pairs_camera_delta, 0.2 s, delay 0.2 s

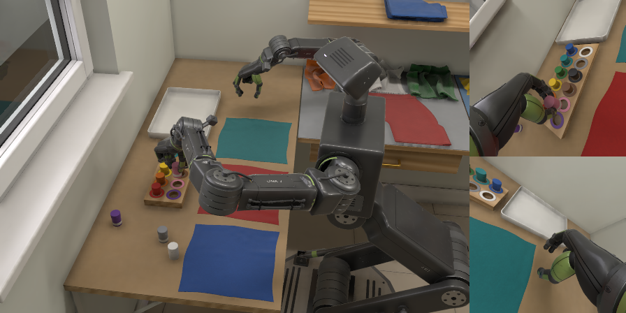R 50 -230 1933, 0 78 62, -95 -20 25, 43, tips 15 18 124, 24 76 125, 7 76 125, -10 40 66, -22 39 59. L -183 29 1634, 2 79 62, 70 43 -57, 22, tips 15 -26 124, 24 -63 126, 7 -62 125, -10 -43 56, -22 -42 51. Base. Camera 1141, -1 -78 -62

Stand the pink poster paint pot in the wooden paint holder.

R: position x=+0 y=+0 z=+0 rotation rx=+0.0 ry=-0.1 rz=+0.1 grip=+1 thumb thumb_x=+0 thumb_y=+0 thumb_z=+0 index index_x=+0 index_y=+0 index_z=+0 middle middle_x=+0 middle_y=+0 middle_z=+0 ring ring_x=+0 ring_y=+0 ring_z=-1 little little_x=+0 little_y=+0 little_z=-1 | L: position x=+3 y=+16 z=+21 rotation rx=+0.5 ry=+0.7 rz=+1.0 grip=-15 thumb thumb_x=+2 thumb_y=-15 thumb_z=-4 index index_x=-2 index_y=+9 index_z=-3 middle middle_x=+0 middle_y=+6 middle_z=-2 ring ring_x=-1 ring_y=+1 ring_z=+0 little little_x=+1 little_y=+0 little_z=+0 | base forward=+0 left=+0 turn_left=+0.0
